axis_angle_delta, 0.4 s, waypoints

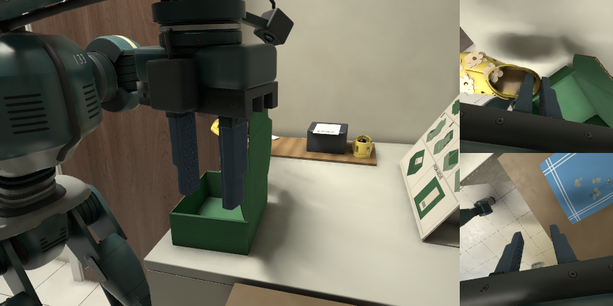R 561 -145 253, 0 1 -100, 100 -9 0, 40. L 331 323 167, 10 16 -98, 83 -55 0, 11. Base. Camera 722 -371 382, -49 80 -33, 86 51 -3

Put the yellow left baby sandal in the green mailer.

right position: 0.0 0.0 0.0
left position: 3.8 -11.9 -1.8; rotation: 0.23 -0.35 -0.91 25.6; gripper: 0.8
